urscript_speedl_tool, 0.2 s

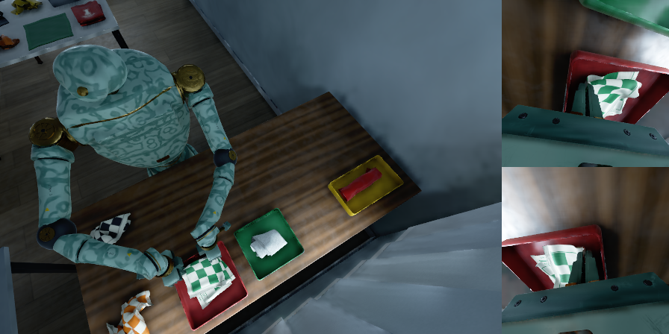R -270 963 0, 22 97 -10, -49 20 85, 3. L -157 960 64, -2 97 -26, 49 -21 -84, 3. Base. Camera 1005, 0 91 42, 100 0 0

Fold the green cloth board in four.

speedl(in_tool([0.000, -0.038, 0.006, -0.01, 0.00, -0.23]), a=5) # right
rq_move(255) # right
speedl(in_tool([-0.001, 0.007, 0.004, -0.02, 0.00, -0.26]), a=5) # left
rq_move(255) # left
set_base([0.000, 0.000, 0.00])
